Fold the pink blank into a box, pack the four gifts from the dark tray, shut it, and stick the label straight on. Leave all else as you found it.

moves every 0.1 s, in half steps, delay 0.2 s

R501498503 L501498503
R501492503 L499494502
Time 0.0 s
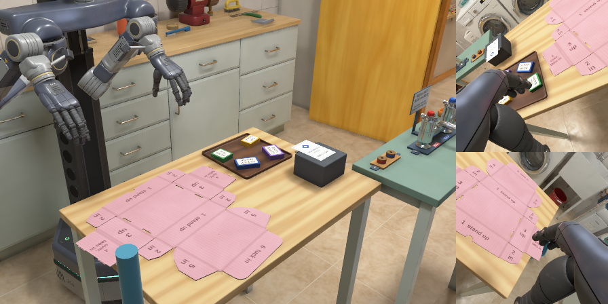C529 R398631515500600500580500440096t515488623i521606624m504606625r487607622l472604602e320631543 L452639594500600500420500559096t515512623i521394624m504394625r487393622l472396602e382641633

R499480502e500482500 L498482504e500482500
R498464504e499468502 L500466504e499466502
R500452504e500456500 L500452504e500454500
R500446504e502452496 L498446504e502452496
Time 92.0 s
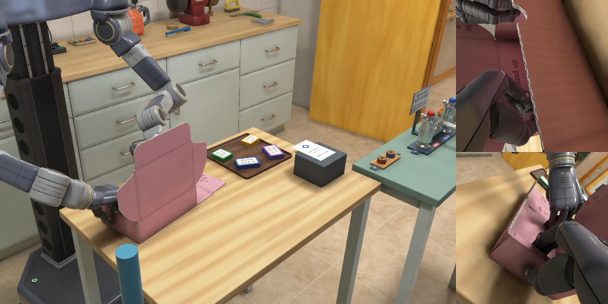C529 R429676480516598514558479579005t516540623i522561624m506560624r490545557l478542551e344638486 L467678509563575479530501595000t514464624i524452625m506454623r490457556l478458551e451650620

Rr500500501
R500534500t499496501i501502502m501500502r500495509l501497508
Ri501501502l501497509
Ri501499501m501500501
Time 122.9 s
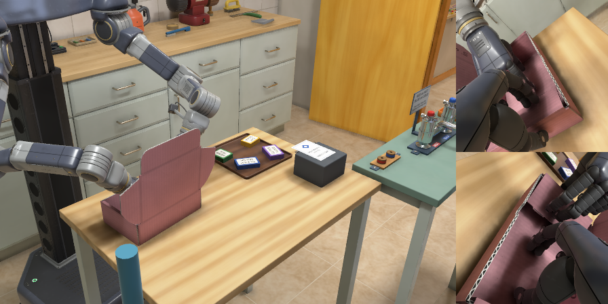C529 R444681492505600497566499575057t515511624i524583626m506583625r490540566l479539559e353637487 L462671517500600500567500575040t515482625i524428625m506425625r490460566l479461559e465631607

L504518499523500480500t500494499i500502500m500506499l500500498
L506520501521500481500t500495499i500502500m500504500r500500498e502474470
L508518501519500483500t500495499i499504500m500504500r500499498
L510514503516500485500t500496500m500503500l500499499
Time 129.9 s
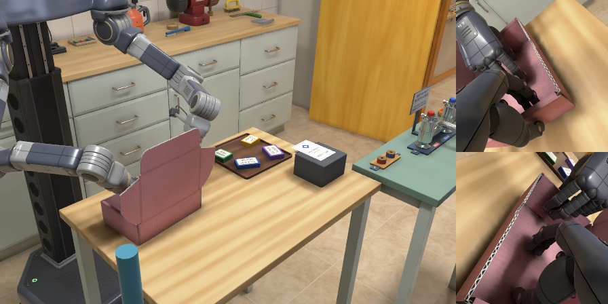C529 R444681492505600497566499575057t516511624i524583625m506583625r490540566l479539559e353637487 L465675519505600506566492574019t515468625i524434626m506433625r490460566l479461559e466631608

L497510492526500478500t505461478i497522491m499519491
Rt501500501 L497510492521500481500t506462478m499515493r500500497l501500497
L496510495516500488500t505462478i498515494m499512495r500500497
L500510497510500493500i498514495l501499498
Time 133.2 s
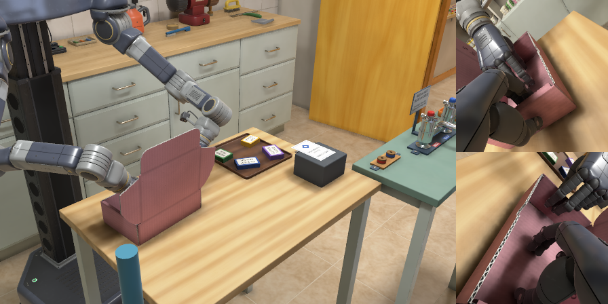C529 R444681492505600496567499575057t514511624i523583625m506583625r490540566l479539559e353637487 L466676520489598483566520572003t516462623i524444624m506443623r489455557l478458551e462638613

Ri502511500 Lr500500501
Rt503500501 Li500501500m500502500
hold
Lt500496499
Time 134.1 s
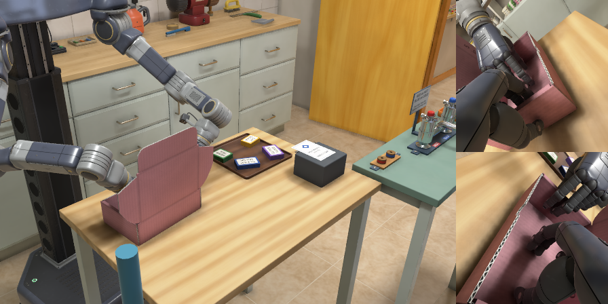C529 R444681492505600496567500574057t515511625i524583625m506583625r490540566l479539559e354637487 L465677519488598482566522572008t515467623i524443624m504444623r489456557l478458551e461639614

R501460502499500498500 L503514500t500520501i500484501m501484502r501503507l501501504
R503432500498500497500t500502500i499500500m500499500 L501508502t500510501m501491501r501504509l501502504
R498426501498500497500t498511499i499490500m500495499r500500498l500500499 L501502502r500501511l501502503
R497428500t498500500i499494500m501500500r500500499l500500501 L498496501t500499500i500499500m501498500r500499510l501501503
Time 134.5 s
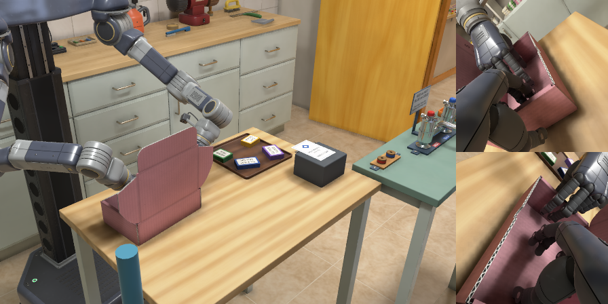C529 R444677492505600496567500575062t518511625i525593625m506583625r490540566l479539559e353636485 L465676519487598482566522572041t515482624i524426625m505426625r490459559l478460555e462638615

R486448485499500498500i500495500m500501500r500500501l500500501 L498496501r500499507
R471474469t499494500i500497500r500500501 Lr500499506
R470498470 Ll500500501
R481516485
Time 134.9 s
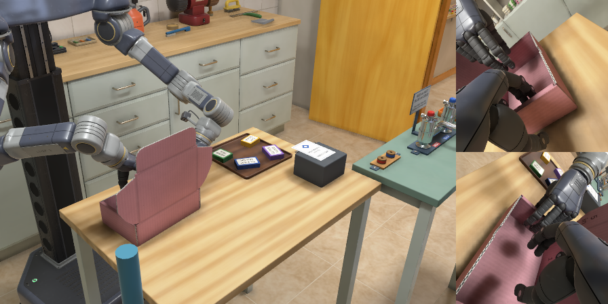C529 R444663491506600495567500575055t516513625i524586625m507582625r490540566l479539560e352631482 L466675519486598484565521573047t515485624i524423625m506422625r490460569l479462558e463637614

R494524495e493504500 Lr499499502
R499524498 L498504501r499500500
R498520501
R498518501 Lr500500499
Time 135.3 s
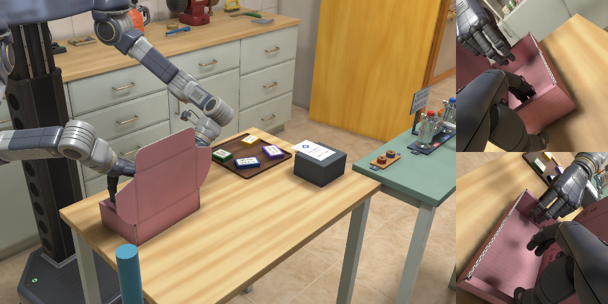C529 R439665486507600495567500575057t515511624i524583625m506582625r490540566l479539560e349632482 L466675519486598484565521573047t516484624i524423625m506422625r490460572l479462559e463637614

R498516501 Lr500499499
Rt500497500
Rt500496500 Lr500499498
Lr500499498
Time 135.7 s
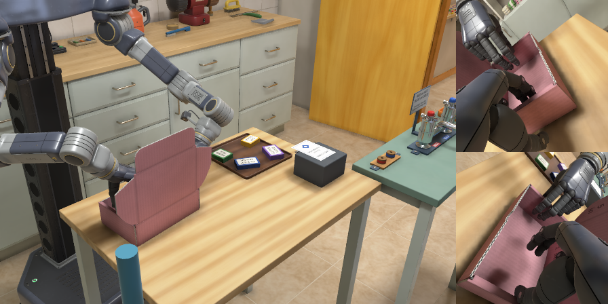C529 R439668486506600495567500575054t515513624i524583625m506582625r490540566l479539560e348633483 L466675519486598484565521573047t516484624i524423625m506422625r490460570l479462559e463637614

R497500500t500495500 Lr500499497
R497490500 Lr500499497
R498474501t500495500 Lr500500497
R496470498
R488478491t501500500 Lr501501498
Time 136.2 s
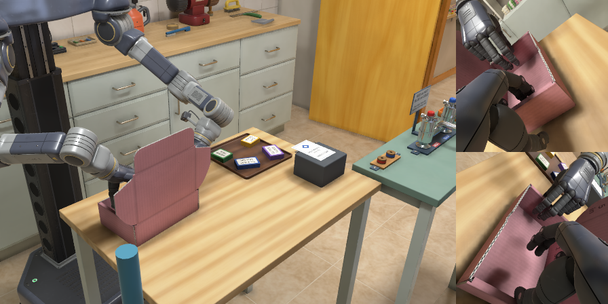C529 R439668486506600494567500575057t515511624i524583625m506582625r490540566l479539560e348633483 L465675519486598485565521573047t516484624i524423625m506422625r490458567l479462559e463637614

R487492490t500502500 Lr500501500
R491506492
R495516496 Lr500501501
R497518500
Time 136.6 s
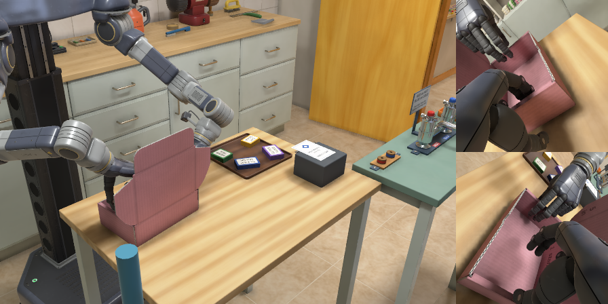C529 R438663484507600494567500575059t515509624i524583625m506582625r490540566l479539560e347632482 L465675519486598485565521573047t516484624i524423625m506422625r490459565l479462559e463637614

R498516501
R498524501
hold
R499524498t501502501
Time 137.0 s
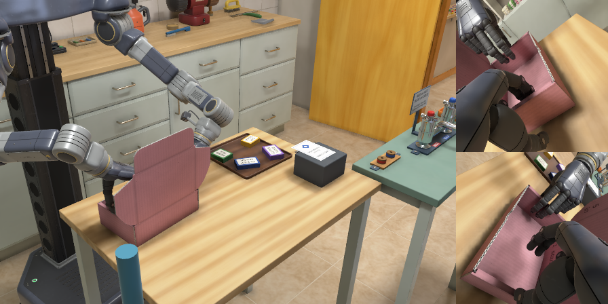C529 R437665484507600494567500574058t514510624i524583625m506582625r490540566l479539560e347633482 L465675519486598484565521573047t516484624i524423625m506422625r490460566l479462559e463637614

Rt502503501
hold
Lt499502500i500498500m500498500
R497514500t501503501 L495486496502500499500t499510500i500489500m500490500
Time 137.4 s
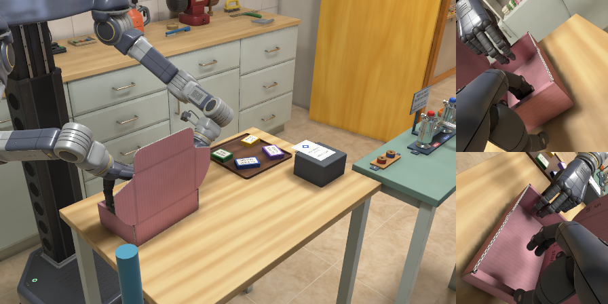C529 R437665484506600492567502574059t514509624i524583625m506582625r490540566l479539560e348632482 L465675520486598484565521573047t516484624i524423625m506422625r490460566l479462559e463637614

R497498500t502504501 L490466493505500496500t500517500i500482500m500483500
R500482510506502495500e496496498 L489448496510500493500
R502466526505506494500 L492436503511498489500t500508500
R488454534507516492500t499500500 L506438528510490490500
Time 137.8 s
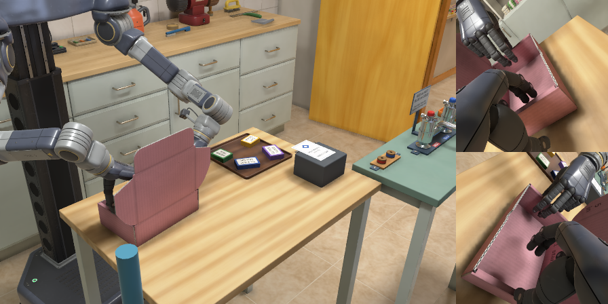C529 R437665483505600493567502574057t515511624i524583625m506582625r490540566l479539560e348632482 L465672519487598486565519573066t515494624i524412626m506412625r490460566l479462559e464636613

R470454530510526490500t499498499 L524448557508480494500
R449462506511530489500 L541460577508470497500e511498567
R431470480511532491500 L552470586504466499500e504504578
R421474463511534491500t500499500 L560480585504462499500e496508576
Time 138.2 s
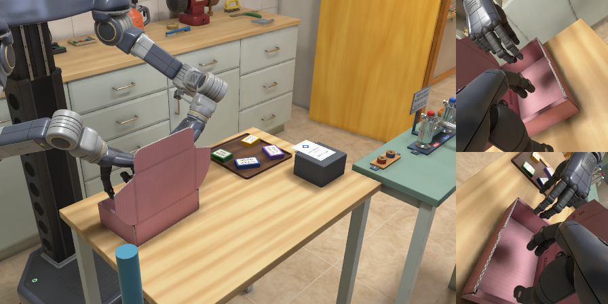C529 R435657489510599497575494566055t516512625i524583625m506582625r490540566l479539560e342634483 L467659524495600493560509579082t515502624i524405625m506405625r490460566l479462559e468632618

R417474458510534493500 L568486579504458499500e492506565
R415476459510534493500 L579494566504458499500e492502552
R418476460511534491500 L588502556504456499500e497498538
R418476460511534491500 L595508551504454499500e499496528
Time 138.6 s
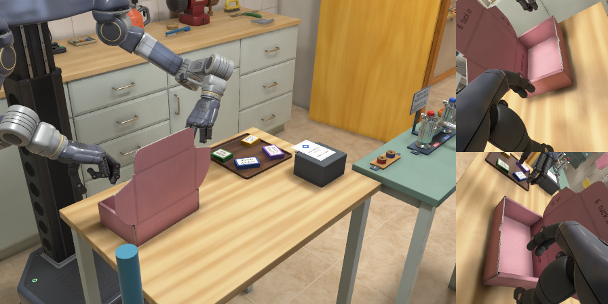C529 R419650482517599502588484544057t515511624i524583625m506582625r490540566l479539560e325641491 L480654542497600495534506594082t515502624i524405625m506405625r490460566l479462559e467633634

R418476460509532493500 L595508548504454499500e500494523
R442482474506522495500 L592512548504456499500e499492518
R477492490 L589518547506456498500
L567542534503468498500
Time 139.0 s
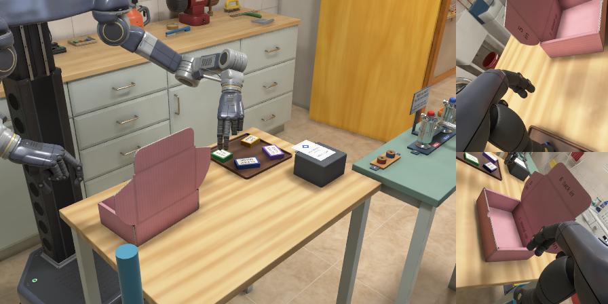C529 R401645473525597504595475518057t515510624i524583625m506582625r490540566l479539560e314646501 L501656554498600498500502600082t515502624i524405625m506405625r490460566l479462559e466633642

L533568517502484499500
L508558507
L498522501
hold
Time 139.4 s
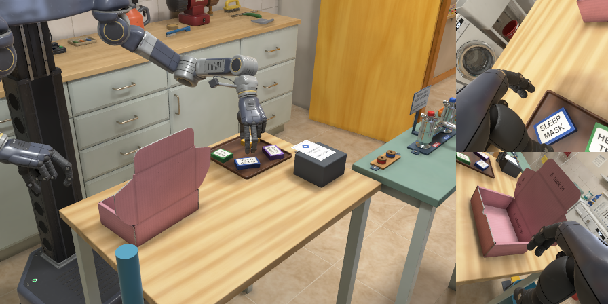C529 R398644472526597504596474514057t515510624i524583625m506582625r490540566l479539560e313646502 L515665561499600500477500597082t515502624i524405625m506405625r490460566l479462559e464634644

hold
L498500501
L498500501
R498500501
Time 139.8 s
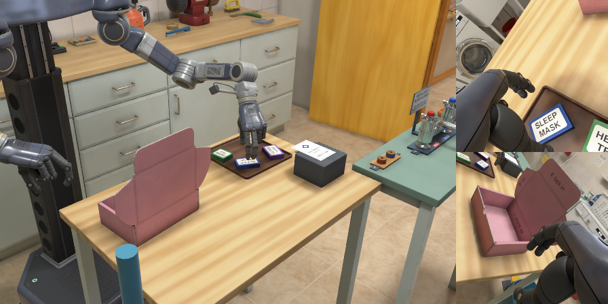C529 R398644472525597504596474514057t515510624i524583625m506582625r490540566l479539560e313646502 L516668562499600500477500597082t515502624i524405625m506405625r490460566l479462559e463636644

L495496504
hold
hold
hold
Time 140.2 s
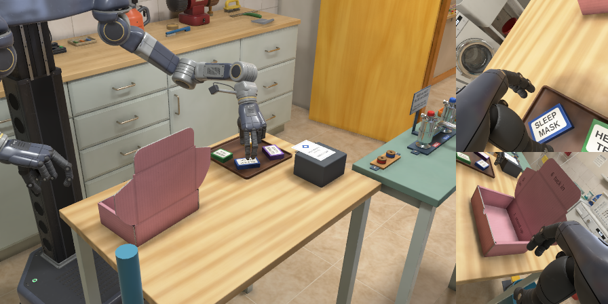C529 R398644472525597504596474514057t515510624i524583625m506582625r490540566l479539560e313646502 L515668562500600500477500597082t515502624i524405625m506405625r490460566l479462559e463636644

L498524504t500494500i500506500m500505500
L498548504499498498500
L497552502t500494500i500506500m500505500
L498542501t500494500i500506500m500505500e493510500
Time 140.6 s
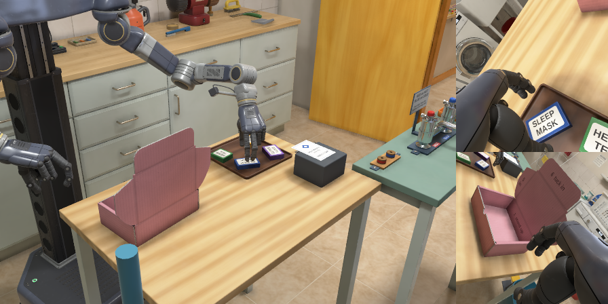C529 R398644472525597504596474514057t515510624i524583625m506582625r490540566l479539560e313646502 L515672562499600500477500597076t515499624i524408625m506408625r490460566l479462559e462637644

L498524501t500494500i500506500m500505500e498502501
L500506503t500495500i500506500m500505500
Lt500495500i500505500m500505500
Lt500495500i500505500m500505500
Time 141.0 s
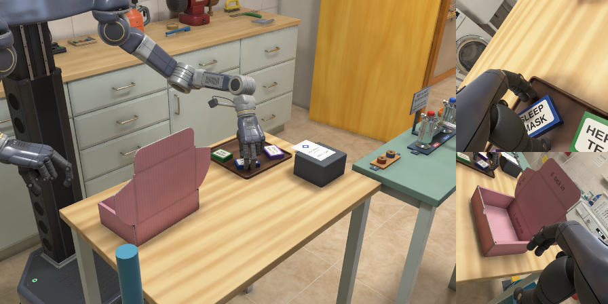C529 R398644472525597504596474514057t515510624i524583625m506582625r490540566l479539560e313646502 L515679562500600500476500597062t515491624i524416625m506414625r490460566l479462559e460640644

L498500501t500496500i500505500m500505500
Lt500496500i500505500m500505500
Lt500496500i500505500m500505500
Lt500496500i500505500m500505500
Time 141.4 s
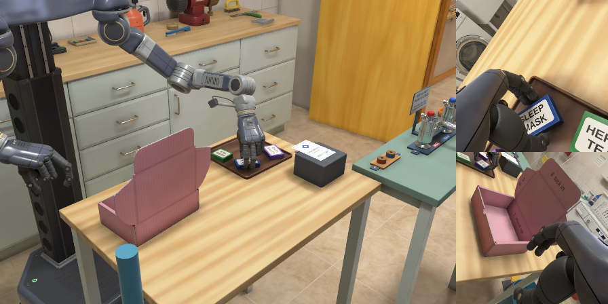C529 R398644472525597504596474514057t515510624i524583625m506582625r490540566l479539560e313646502 L515679562500600500476500597050t515486624i524422625m506420625r490460566l479462559e460640644

Lt500496500i500505500m500505500
Lt500501500i499500500m500505500
Lt501500500i500501500m500501500
Lt501495500i500502500l500499500
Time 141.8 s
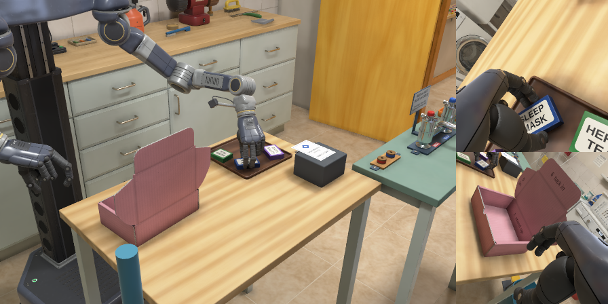C529 R398644472525597504596474514057t515510624i524583625m506582625r490540566l479539560e313646502 L515679562500600500476500597042t515484624i524426625m506426625r490460566l479462559e460640644

L498494501t501489499i500505499m500502499r500500497l500499498
L498470501t500487498i499506499m500504498l501500497
L498440501m500505498r500500497l501500497
L498416501t500488498i499507499m500506499r500500497l501499497
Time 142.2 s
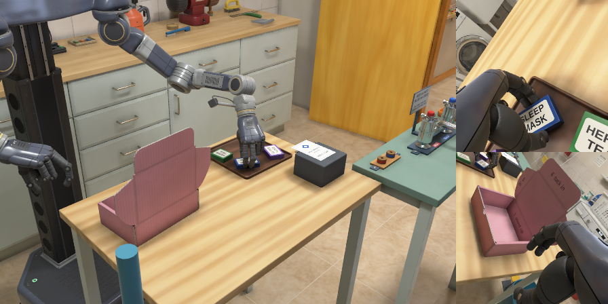C529 R398644472525597504596474514057t515510624i524583625m506582625r490540566l479539560e313646502 L515678562500600500476500597041t515483624i524427625m506426625r490460564l479461558e460640644

L490406497500498500500r500500497l500500498
L469414486501490502500r500500497l500500498e521470501
L446432473501482502500r500500497l500500498e514482499
L426460463501476502500
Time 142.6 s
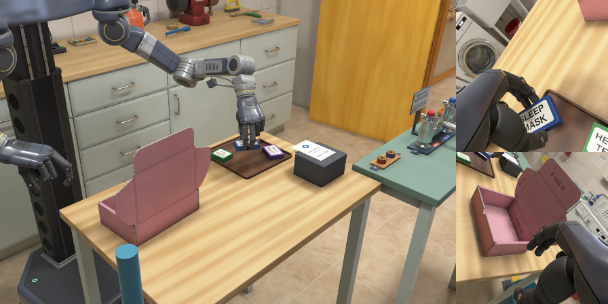C529 R398644472525597504596474514057t515510624i524583625m506582625r490540566l479539560e313646502 L514660561500600500474500597040t514482624i524427625m506426625r490460561l479461555e464635645

L413484456501472502500r500499498l500499498
L407496455502468503500
L409500454501468502500
L411500453501470502500t501489499r499499499l500499499
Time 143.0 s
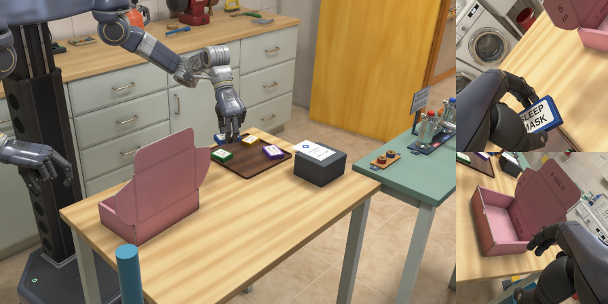C529 R398644472525597504596474514057t515510624i524583625m506582625r490540566l479539560e313646502 L497653553499600501456499590040t514482624i524427625m506427625r491460558l479460552e464634643

L411500450501472502500e507500444
L418500442501476502500
L423500436500482500500t502488498r500498499
L425502432499486498500
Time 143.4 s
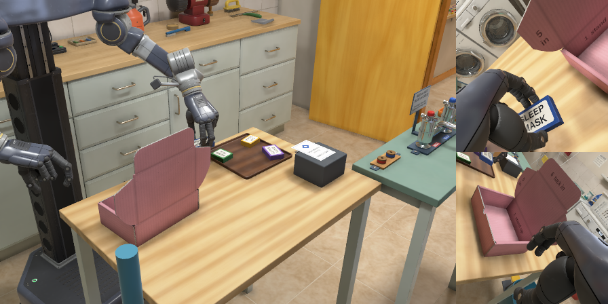C529 R398644472525597504596474514057t515510624i524583625m506582625r490540566l479539560e313646502 L477653542498600502438497578040t514482625i523427625m506427625r490459557l478459551e464637633

L428504429499488498500e497488414
L431502430499488498500e493484412
L432502429498488497500e484484411
L434504424496490498500e478482413
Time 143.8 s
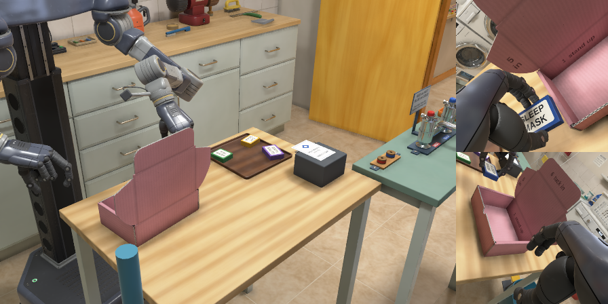C529 R398644471525597504596474514057t515510624i524583625m506582625r490540566l479539560e313646502 L461654526499600501429498571040t515482624i524427625m506427625r490457556l478459551e465635615

L440504422497494500500
L448504416
L453508413
L456508413e461470424
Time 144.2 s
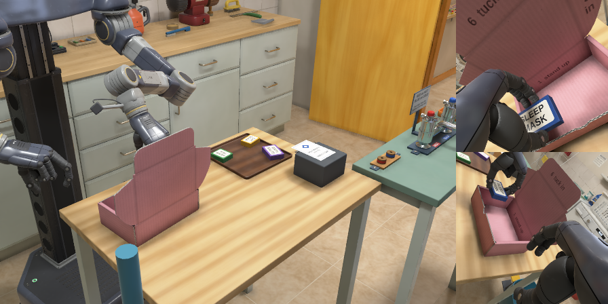C529 R398644471525597504596474514057t515510624i524583625m506582625r490540566l479539560e313646502 L448655508500600500425500566040t515482624i524427625m506427625r490457556l478459551e460631596

L460506419e459468431
L476502453t500488498e473480458
L492500486
hold
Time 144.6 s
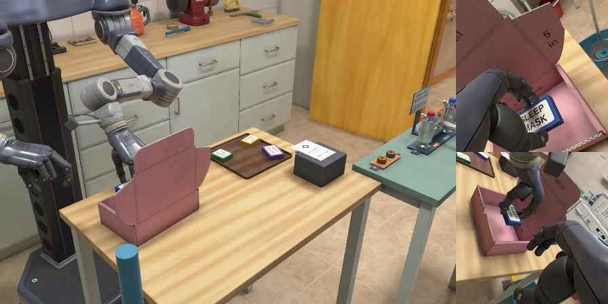C529 R398644471525597504596474514057t515510624i524583625m506582625r490540566l479539560e313646502 L438657490500600501425500566040t515482624i524427625m506427625r490457556l478459551e451625579

hold
hold
hold
L501498504
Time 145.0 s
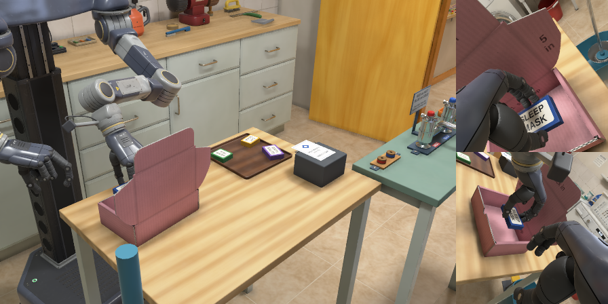C529 R398644472525597504596474514057t515510624i524583625m506582625r490540566l479539560e313646502 L438657489500600500425500566040t515482624i523427625m506427625r490457556l478459551e450624577

hold
hold
hold
hold
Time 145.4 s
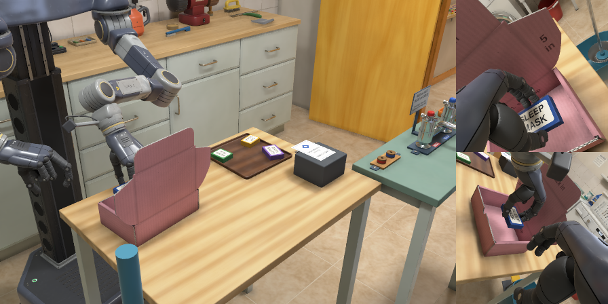C529 R398644471525597504596474514057t515510624i524583625m506582625r490540566l479539560e313646502 L438657489500600500425500566040t515482624i523427625m506427625r490457556l478459551e450624577

L514522492
L525546483
L520560487
L512562493
L506558501
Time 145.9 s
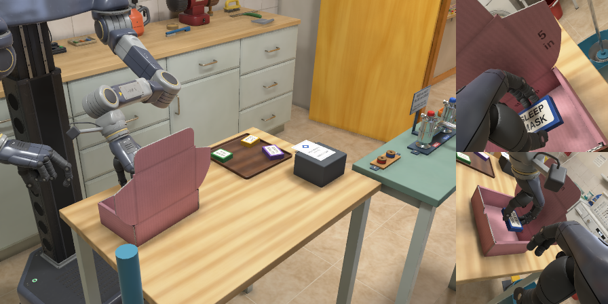C529 R398644471525597504596474514057t515510624i524583625m506582625r490540566l479539560e313646502 L441662487500600500425500566040t515482624i523427625m506427625r490457556l478459551e450626578

L501550502
L500540503e494510502
L500532503e497504500
L500516503
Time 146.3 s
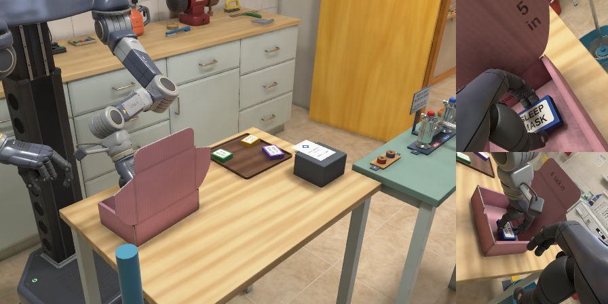C529 R398644471525597504596474514057t515510624i524583625m506582625r490540566l479539560e313646502 L443675486500600500425500566040t515482624i523427625m506427625r490457556l478459551e447631579

L500504503
hold
hold
Lt500494499i500503499m500503499
Lt499500500i500501500m500501500
